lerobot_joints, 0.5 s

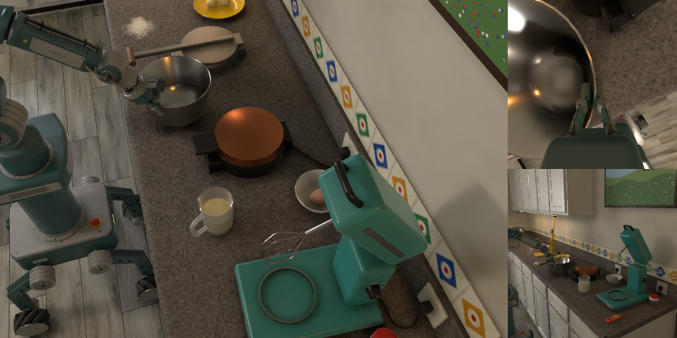R joints 14 0 124 1 25 15, 467 -111 119, 50 -12 -86, -47 -87 -15, 3. Base. Camera 440 -1076 1123, 18 55 -81, 95 -30 0
{"j1.pos": 14.2, "j2.pos": -0.1, "j3.pos": 123.7, "j4.pos": 1.1, "j5.pos": 25.5, "j6.pos": 15.4, "grip.pos": 4, "forward.pos": 0.0, "left.pos": 0.0, "turn_left.pos": 0.0}

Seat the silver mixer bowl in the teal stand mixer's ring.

{"j1.pos": 15.9, "j2.pos": -2.5, "j3.pos": 121.8, "j4.pos": 9.6, "j5.pos": 29.1, "j6.pos": 8.4, "grip.pos": 0, "forward.pos": 0.0, "left.pos": 0.0, "turn_left.pos": 0.0}
